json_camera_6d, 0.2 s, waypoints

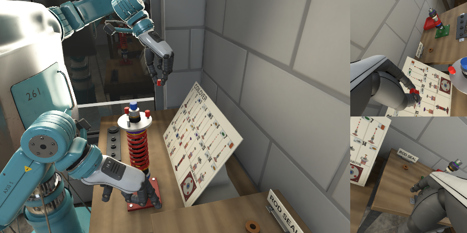R -94 183 492, 2 78 62, 99 8 -14, 72, tips 15 -12 123, 16 105 124, 6 44 74. L -44 -107 668, 1 86 51, -87 -25 43, 2, tips 17 -34 125, 18 -57 126, 6 -45 63. Base. Camera 1329, 0 -86 -51
{"right": {"position": [-0.094, 0.183, 0.492], "rotation": [0.161, -0.618, 0.769, 0.987, 0.083, -0.140], "gripper": 0.072, "thumb": [0.015, -0.012, 0.123], "index": [0.016, 0.105, 0.124], "middle": [0.006, 0.044, 0.074]}, "left": {"position": [-0.044, -0.107, 0.668], "rotation": [-0.499, 0.448, -0.742, -0.866, -0.253, 0.431], "gripper": 0.002, "thumb": [0.017, -0.034, 0.125], "index": [0.018, -0.057, 0.126], "middle": [0.006, -0.045, 0.063]}, "base": [0.000, 0.000, 0.000]}

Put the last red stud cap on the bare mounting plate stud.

{"right": {"position": [-0.094, 0.183, 0.492], "rotation": [0.161, -0.619, 0.769, 0.987, 0.083, -0.140], "gripper": 0.072, "thumb": [0.015, -0.012, 0.123], "index": [0.016, 0.106, 0.124], "middle": [0.006, 0.044, 0.074]}, "left": {"position": [-0.095, -0.063, 0.591], "rotation": [-0.530, 0.434, -0.728, -0.848, -0.267, 0.458], "gripper": 0.000, "thumb": [0.018, -0.048, 0.120], "index": [0.019, -0.043, 0.121], "middle": [0.006, -0.045, 0.064]}, "base": [0.000, 0.000, 0.000]}
